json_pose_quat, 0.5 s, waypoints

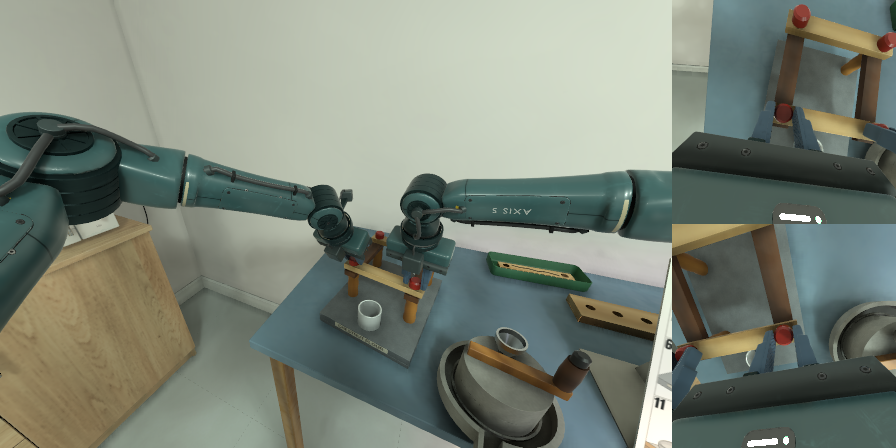R 527 -128 141, 23 -13 -96, -48 -88 0, 26. L 599 3 144, 50 -28 -82, -49 -87 -1, 26. Base. Camera 121 7 476, 89 7 -45, 8 -100 0
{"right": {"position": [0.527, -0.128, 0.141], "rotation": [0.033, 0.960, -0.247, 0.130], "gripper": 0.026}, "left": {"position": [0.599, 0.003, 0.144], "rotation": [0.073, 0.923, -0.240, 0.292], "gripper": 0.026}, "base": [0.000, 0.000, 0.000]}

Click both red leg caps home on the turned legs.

{"right": {"position": [0.527, -0.128, 0.145], "gripper": 0.000}, "left": {"position": [0.599, 0.003, 0.148], "rotation": [0.074, 0.923, -0.240, 0.292], "gripper": 0.000}}
